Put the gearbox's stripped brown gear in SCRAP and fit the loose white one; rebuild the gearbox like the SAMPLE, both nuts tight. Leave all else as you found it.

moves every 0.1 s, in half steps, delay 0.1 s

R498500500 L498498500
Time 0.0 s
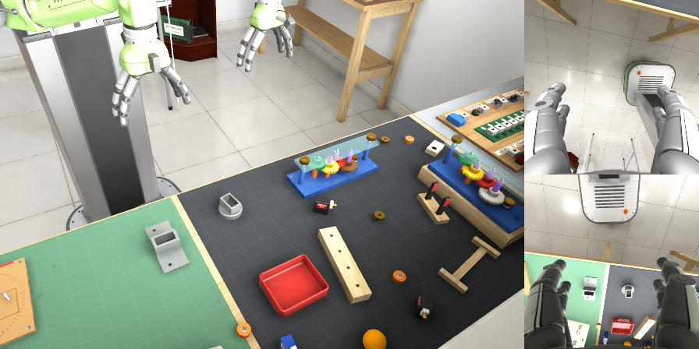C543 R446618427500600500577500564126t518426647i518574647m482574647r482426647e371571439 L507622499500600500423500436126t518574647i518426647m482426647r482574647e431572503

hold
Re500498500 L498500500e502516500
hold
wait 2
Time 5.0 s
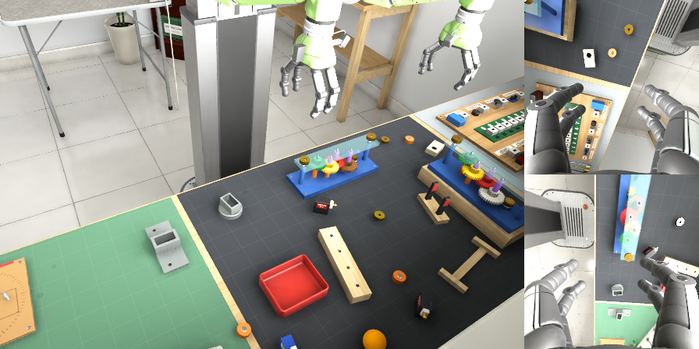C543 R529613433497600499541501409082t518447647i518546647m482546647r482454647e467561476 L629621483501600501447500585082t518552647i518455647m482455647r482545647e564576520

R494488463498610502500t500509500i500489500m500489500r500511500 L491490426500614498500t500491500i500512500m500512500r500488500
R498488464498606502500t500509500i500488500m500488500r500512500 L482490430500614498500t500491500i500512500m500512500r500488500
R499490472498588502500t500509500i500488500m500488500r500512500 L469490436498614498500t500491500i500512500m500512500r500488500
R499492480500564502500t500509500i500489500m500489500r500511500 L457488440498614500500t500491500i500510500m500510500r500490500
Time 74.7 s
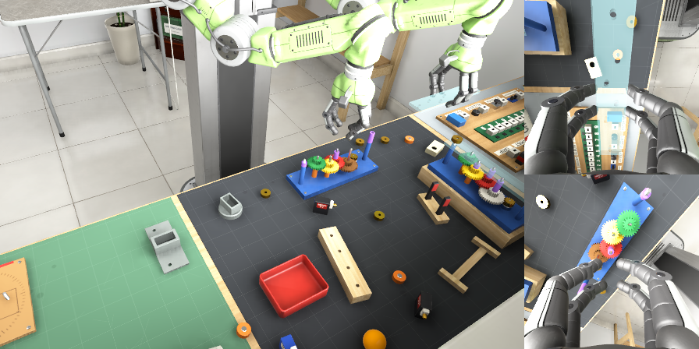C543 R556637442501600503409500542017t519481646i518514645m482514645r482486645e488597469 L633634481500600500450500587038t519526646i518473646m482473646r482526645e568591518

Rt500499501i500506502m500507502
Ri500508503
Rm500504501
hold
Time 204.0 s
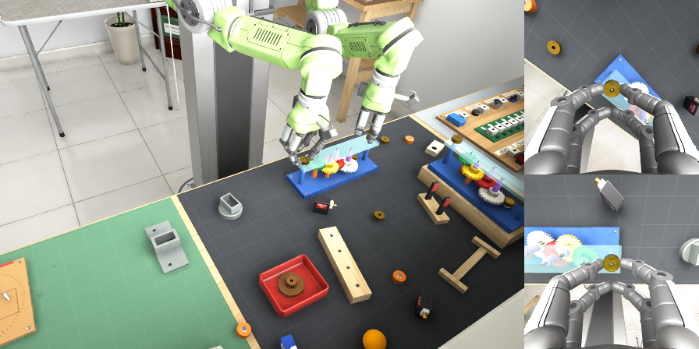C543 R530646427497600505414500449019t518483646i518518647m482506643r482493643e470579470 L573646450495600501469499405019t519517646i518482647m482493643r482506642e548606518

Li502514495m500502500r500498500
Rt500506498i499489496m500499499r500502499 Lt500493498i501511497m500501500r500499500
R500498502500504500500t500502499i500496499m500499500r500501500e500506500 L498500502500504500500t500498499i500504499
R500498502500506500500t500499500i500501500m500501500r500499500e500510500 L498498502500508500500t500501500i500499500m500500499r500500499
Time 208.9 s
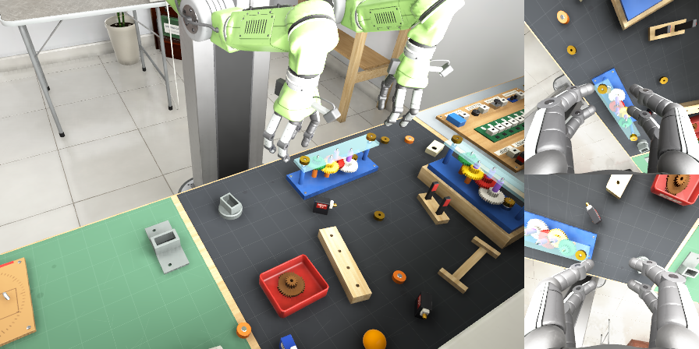C543 R520626409496600504435500424049t518467647i518533647m482532647r482468647e473581462 L584626444494600500502500400050t519533647i518467646m482467647r482533647e554586509

hold
hold
R498498502
hold
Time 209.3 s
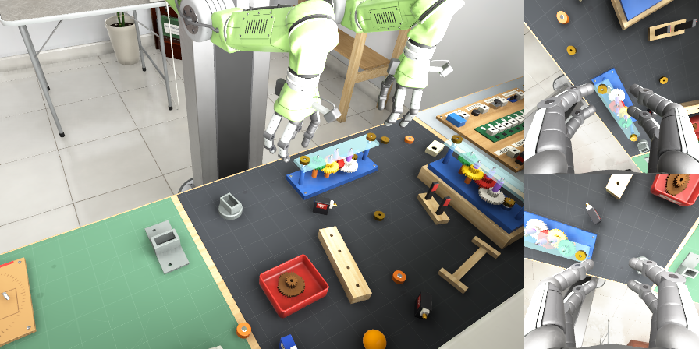C543 R520626409496600503435500424049t518467647i518533647m482532647r482468647e473581463 L584626443494600500502500400050t519533647i518467646m482467647r482533647e554586509

hold
hold
hold
hold
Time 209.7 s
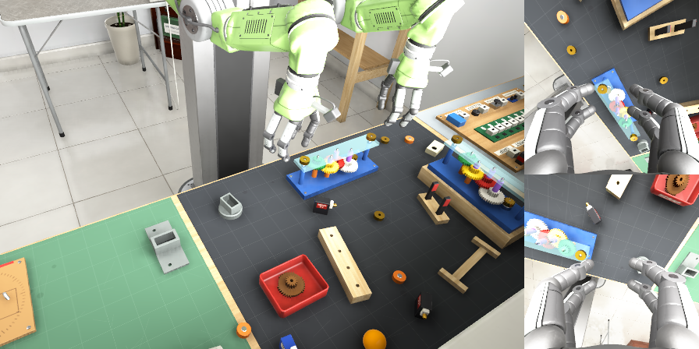C543 R520626409496600503435500424049t518467647i518533647m482532647r482468647e473581463 L584626443494600500502500400050t519533647i518467646m482467647r482533647e554586509

hold
hold
hold
hold
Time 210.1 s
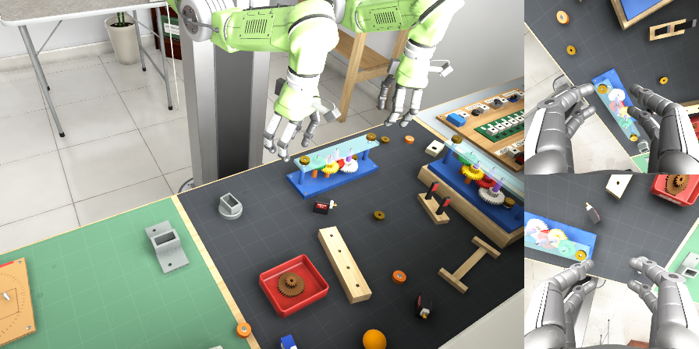C543 R520626409496600503435500424049t518467647i518533647m482532647r482468647e473581463 L584626443494600500502500400050t519533647i518467646m482467647r482533647e554586509

done
